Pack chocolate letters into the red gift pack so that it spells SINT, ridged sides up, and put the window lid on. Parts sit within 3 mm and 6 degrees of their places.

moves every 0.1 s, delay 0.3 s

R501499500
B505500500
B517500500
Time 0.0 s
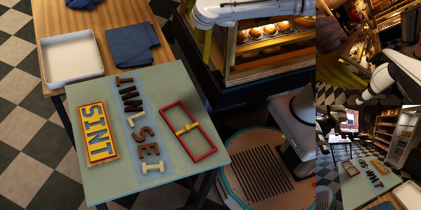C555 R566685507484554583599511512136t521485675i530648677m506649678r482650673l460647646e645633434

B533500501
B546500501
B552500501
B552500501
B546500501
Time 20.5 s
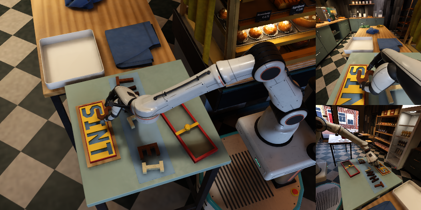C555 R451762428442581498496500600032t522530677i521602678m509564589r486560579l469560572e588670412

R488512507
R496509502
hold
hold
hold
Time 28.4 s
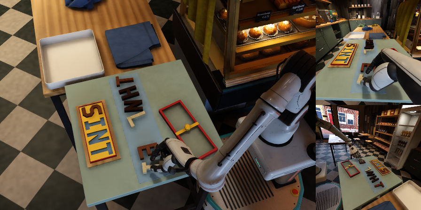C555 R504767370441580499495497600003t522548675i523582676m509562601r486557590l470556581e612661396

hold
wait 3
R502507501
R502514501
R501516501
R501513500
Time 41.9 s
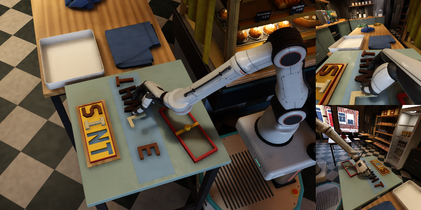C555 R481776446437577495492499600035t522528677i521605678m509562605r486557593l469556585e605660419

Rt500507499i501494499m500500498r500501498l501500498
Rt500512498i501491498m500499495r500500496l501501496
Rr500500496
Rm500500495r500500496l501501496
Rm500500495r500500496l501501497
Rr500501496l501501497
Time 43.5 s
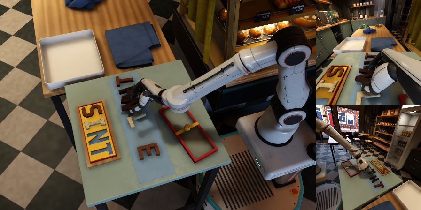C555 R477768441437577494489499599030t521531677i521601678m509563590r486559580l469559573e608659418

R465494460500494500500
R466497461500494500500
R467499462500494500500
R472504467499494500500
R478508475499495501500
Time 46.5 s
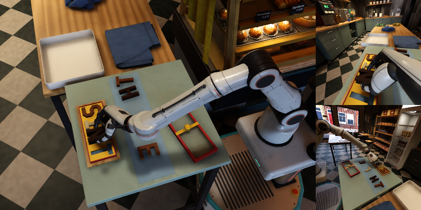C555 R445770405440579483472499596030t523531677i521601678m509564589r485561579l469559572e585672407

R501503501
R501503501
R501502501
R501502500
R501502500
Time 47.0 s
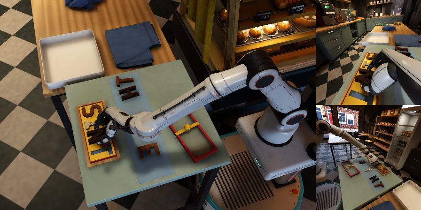C555 R446772405439578482471499596030t523531677i521601678m509564589r485561579l469559572e585673407

R501499500
hold
hold
hold
Rt499509499
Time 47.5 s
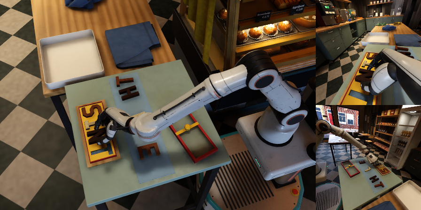C555 R446773405439578482471499596030t523531676i521601678m509564589r485561579l469559572e585673407

hold
R500499501
R500496501
R501492500501500500500
R501490500501499500500
R501491500501499500500
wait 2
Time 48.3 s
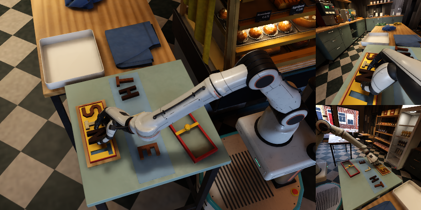C555 R445772405440578483471499596030t522531677i521601678m509564589r485561579l469559572e585673407

hold
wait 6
R501500500
R501502500499501501500
R500504500
R500505500
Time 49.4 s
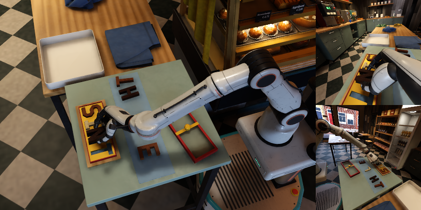C555 R446770405440578483470498596030t522531677i521601678m509564589r485561579l469559572e586672407

R501504501
R501503501
R501502501
R501502500
R501499500
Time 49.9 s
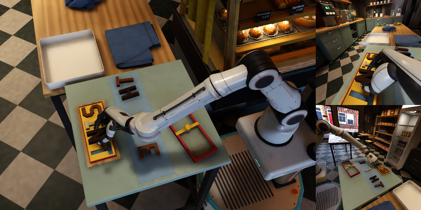C555 R445772405439577483471499596030t522531677i521601678m509564589r485561579l469559572e585673407

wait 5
Rt501506499i501494499
Rt500502500i500498500
Rt500499500i500501500
Rt500498500i500501500
Rt500498500i500502500
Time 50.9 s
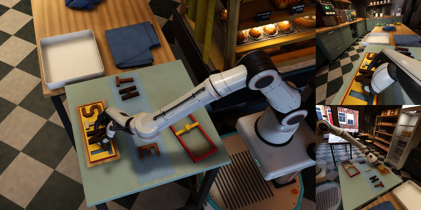C555 R445773405439577483471499596030t522531677i521601678m509564589r485561579l469559572e585673407

Rt500497500i500502500
hold
hold
hold
hold
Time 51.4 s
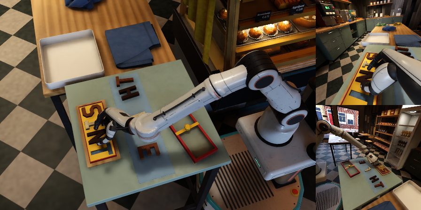C555 R445773405439577483471499596035t522528677i521605678m509564589r485561579l469559572e585673406

Rr501500500l499500500
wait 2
R502488504500501499500r499500500l501500500
R503477511501501496500
R505474526503501491500m500499506r499500504l501500502
R508481541504502486500t499500500i500501500m500499508r500499506l502496505
R509487547504503483500m500500508r501495507l502497509
R510489550505503482500m500500508r500497508l501499504
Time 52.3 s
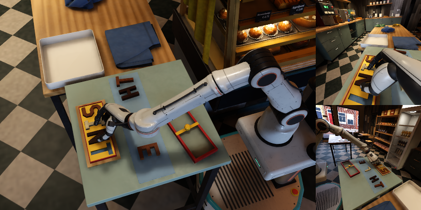C555 R446767408442580485472499596036t522527677i521605678m509564590r486561579l468559572e587671407

R510492551505503482500m500499507r500501505l500500502
R510495551505503483500m500499506r500501505l500500502
R510497551506503483500m500500503r500500503
R510497551506504483500t500504500i500497500r500498503l501499504
R509499551506504482500t500510500i500491500l501499503
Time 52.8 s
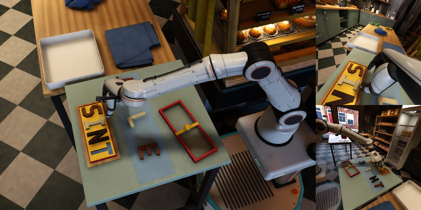C555 R453761435470595494477499597036t521527677i521606678m509562603r486559590l469556580e585672415

R509501551505503482500t500513500i500488500
R509503551505503483500t500512500i500487500
R510504549506503484500t500503499i500496499r500500499
R508506542505503485500t501507498i501493498m500500497r500501497l500501497
R507508534505502488500t500499500i500499500m499500500r500501500l500500501
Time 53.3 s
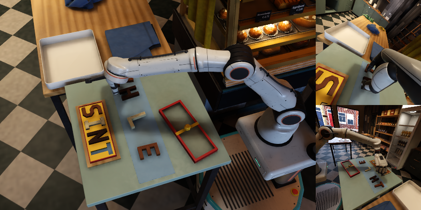C555 R460761463502600503482498598020t521538677i521596678m509562605r486557594l470555584e574681422

R505509523504501492500t500502500i500497500m500499500r499500500l501500500
R503508514503501495500t500504499i500495499m500500497r500500497l501501498
R502504506502501497500t500501500i500499500m500500501r500500501l500500501
Rr500500501l500500501
R501499500t500503500i500498500m500500499r500500499l500500499
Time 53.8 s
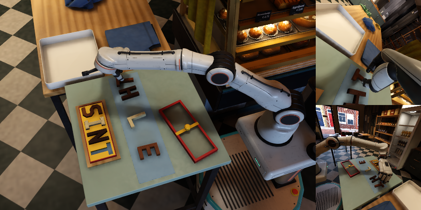C555 R464765481524597509485495599012t522542676i522590678m509562604r486557593l470555584e563697430

Rt500499500i500501500m500500501r500500501l501500501
Ri499501501
Rt499498501i499502501
hold
hold
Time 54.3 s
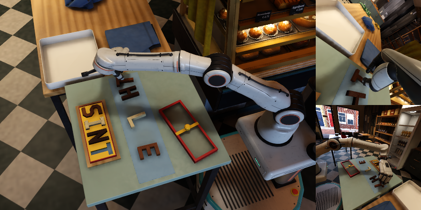C555 R465766482526596510486494599009t522545676i522588677m509562604r486557593l470556584e561700430

hold
R501507498
R501514497
R501518497
R501515499
R501511500
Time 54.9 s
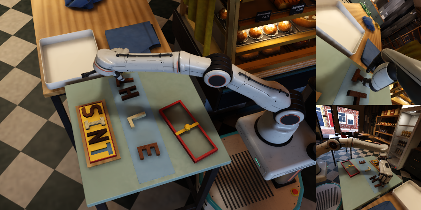C555 R464769482526596510485494599011t521544677i522590678m509562605r486557594l470555585e561700430

R501507500
R501503499
Rm499500500
hold
Rt500504500i501496500
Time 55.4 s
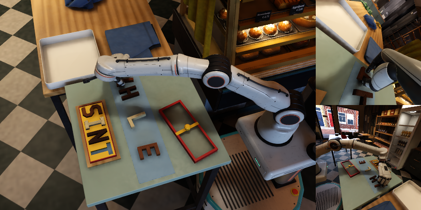C555 R464776482526596510486494599011t521544677i522590678m509562605r486557594l470555585e560701430

Rt500506500i501494500
Ri501494500
Rt500505500i501494500
Rt500505500i501494500
Rt500502499i500497499
Rt501505498i501494498m500500498r500500498l500500498
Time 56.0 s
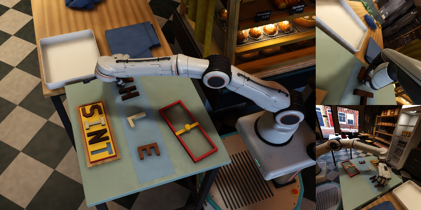C555 R464776482526596510486494599003t521549677i523584679m508561605r486557594l470555585e560701430

Rt501509497i501491497m501500495r500500496l501500496
Rr500500496
Rt501510497i501491497m501500495r500500496l501501496
Rm500500496r500500496l501501496
Ri501491497m500500496r500500496
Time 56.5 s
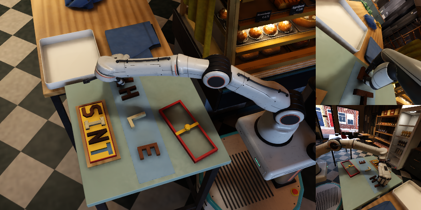C555 R464776482526596510486494599001t521550677i523581679m508562603r486557592l470555583e560701430

Rm500500496r500501496l500501497
Rm500500496r500501496l500501497
Rm500500496r499501496l500501497
Rm500500496r499501496l500501497
R502498499
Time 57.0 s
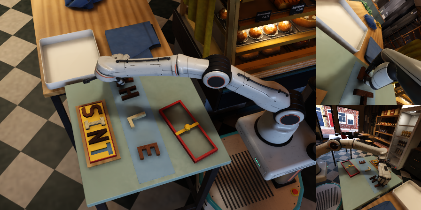C555 R464776482526596510486494599000t521550676i523581678m509562596r486557586l470557577e560701430

Rm500501497r500502498l500501498
hold
hold
R501488499500498500500m500501499r499502499
R501478497500494500500
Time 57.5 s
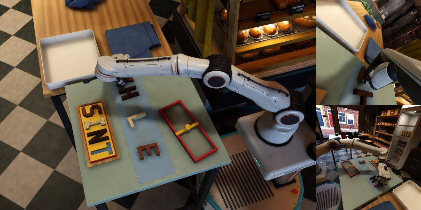C555 R465776481525596510486494599000t521550676i523581678m509562591r486559581l469559573e560701430

R500474488500486500500
R499478478500477500500
R499481471500473501500
R500485469500471501500
R499489469500470501500
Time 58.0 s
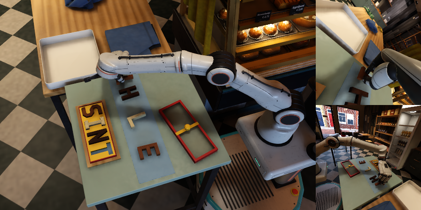C555 R464769479525596512475494597001t521550676i523581678m509564589r485561580l469559572e564694429

R499491469500471501500
R499492469499471501500
R499493469499471501500
R500494470499471501500
R499495470499471501500
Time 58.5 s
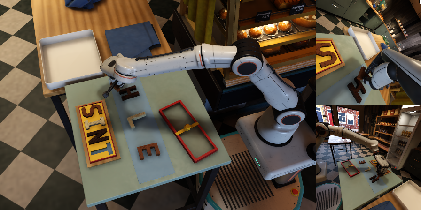C555 R462762464515596524429494570001t521550676i523581678m509564589r485561580l469559572e581675423

R499495471499471501500
R499496471498471501500
R499496474498474501500
R499497479499477501500
R499498481498479500500
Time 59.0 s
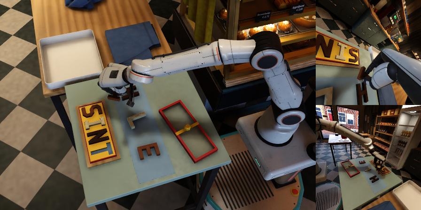C555 R460759448501595530403494522001t521550676i523581678m509564589r485561580l469559572e593666422

R499498481498480500500
R499497481498480500500
R500498481499480500500
R499499481499480500500
R498500480498479500500
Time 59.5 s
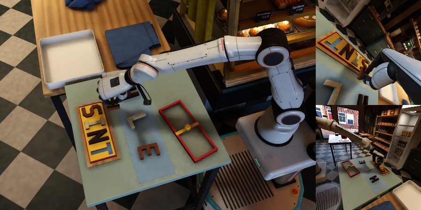C555 R459758435488596527403494478001t521550676i523581678m509564589r485561580l469559572e596664423

R498500478498476500500
R498500475498474500500
R497499473498472500500
R497501472498471500500
R497502472498471500500
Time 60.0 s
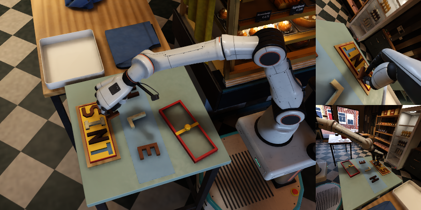C555 R457758423479596520420495441001t521550676i523581678m509564589r485561580l469559572e594666424

R497503472498470499500
R496504473499470499500
R496506473499471499500
R496507473498471499500
R496509474499472499500
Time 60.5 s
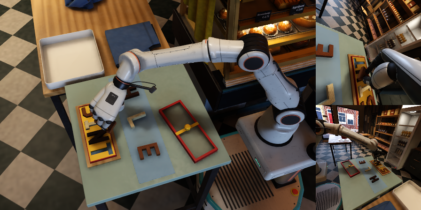C555 R455758407471596506462494408001t521550676i523581678m509564589r485561580l469559572e582674425

R497512478499475499500
R498513482499479499500
R499514489499486499500
R500513494499492499500
R500508499
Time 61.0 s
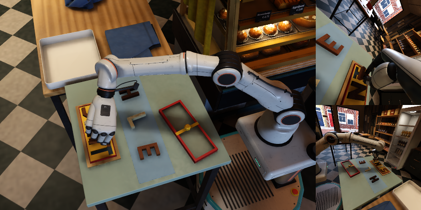C555 R453763392472596491514494401001t521550676i523581678m509564589r485561580l469559572e564693424

R501503500500499500500
hold
hold
hold
hold
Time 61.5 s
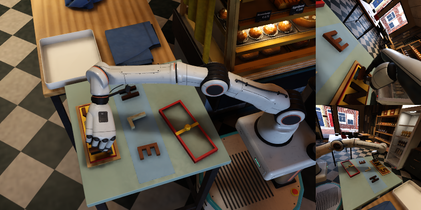C555 R452768389474596486528494404001t521550676i523581678m509564589r485561580l469559572e558704423

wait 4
R501500500
R502501500499500499500
R503503501
R503504501
R502504500
R502504500499500499500
R502504500
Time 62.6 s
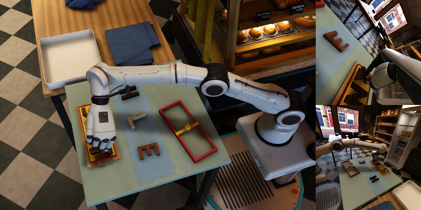C555 R453769389475596485528492404001t521550676i523581678m509564589r485561580l469559572e558705424

R501503501
R501502500
R501502500
R501499500
hold
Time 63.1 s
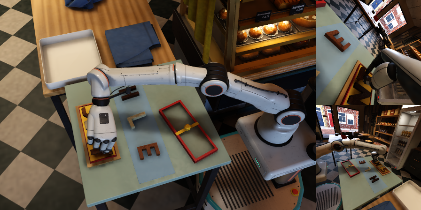C555 R453772389476596484528491405001t521550676i523581678m509564589r485561580l469559572e558706424

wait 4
R502495500
R502491500
R501490500
R501493500500501500500
R501496500
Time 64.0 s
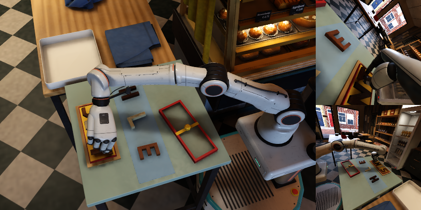C555 R453772389476596484528491404001t521550676i523581678m509564589r485561580l469559572e558706424

hold
hold
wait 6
R501501500
R501503500
R501504500
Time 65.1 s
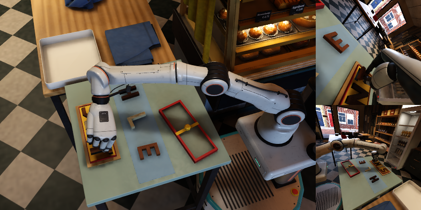C555 R453769389476596485528491404001t521550676i523581678m509564589r485561580l469559572e558705424

R502504500
R502504500
R501503500
R501502500
R501502500
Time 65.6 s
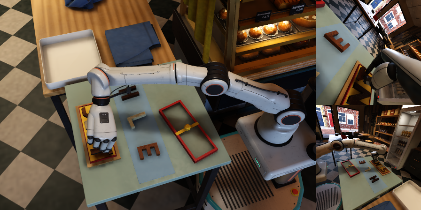C555 R453771389476596484528491404001t521550676i523581678m509564589r485561580l469559572e558705424

R501502500
hold
R501499500
hold
hold
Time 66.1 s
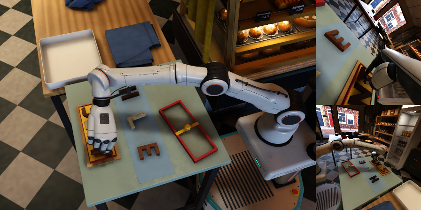C555 R453772389476596485528491404001t521551676i523582678m509564589r485561580l469559572e558705424

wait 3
Rt501504499i501495498
Rt501500500i500499500
Rt500499500i500501500
Rt500498500i500501500
Rt500497500i500502500
Rt500497500i499502500
Rt501493500i499507499m500498506r500497504l501498504
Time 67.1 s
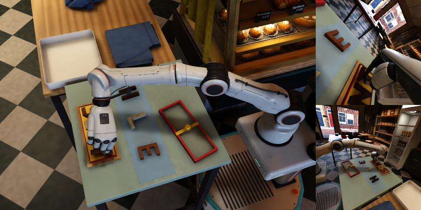C555 R453772389476596485528491404003t521550676i523583679m509564589r485561580l469559572e558705424

Rt501492500i499505499m500499506r501496505l500498505
Rt501492501m499499511r500498509l501497505
Rm499500506r500499505l501499506
Rt501496501m499501505r500500503
Rm500500503r500500503l500500504
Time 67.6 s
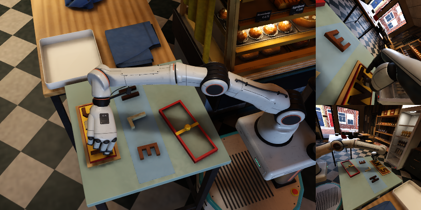C555 R453772389476596485528491404010t521544676i522589678m510562594r486558583l469557575e558705424

Rm500500503r500500503
Rm500500503r500500503l500500503
Rm500500503r500500503l501500502
R503494501499501499500t501498501
R507483503498504498500m500500502
